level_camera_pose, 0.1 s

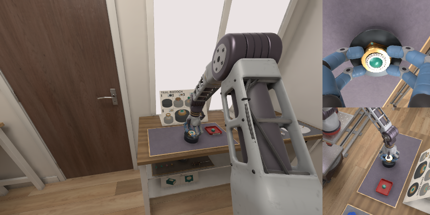R 211 482 593, 0 100 0, 47 0 -88, 34, tips 18 -26 130, 18 24 130, -18 25 130, -18 -26 130. Camera 1332, 0 43 90, 100 0 0
R553620398500600500547500412034t500500500i500500500m500500500r500500500

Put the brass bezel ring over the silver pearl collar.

R553620398499600499517499401036t500499500i500501500m500501500r500499500
